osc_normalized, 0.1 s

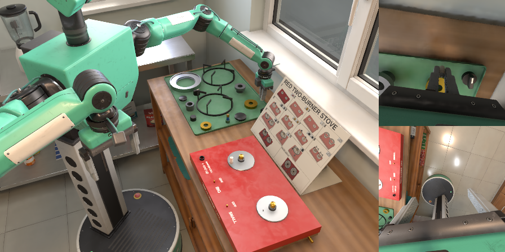R 422 -299 483, -1 0 -100, -30 -95 0, 110. L 479 700 46, 0 0 -100, 71 -70 0, 12. Base. Camera 876 -677 1055, -40 65 -65, 87 49 -6

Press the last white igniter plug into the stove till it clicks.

[-0.002, -0.001, 0.000, 0.000, 0.000, 0.000, -1.00, 0.001, 0.000, 0.020, 0.000, 0.000, 0.000, 1.00, 0.000, 0.000, 0.000]
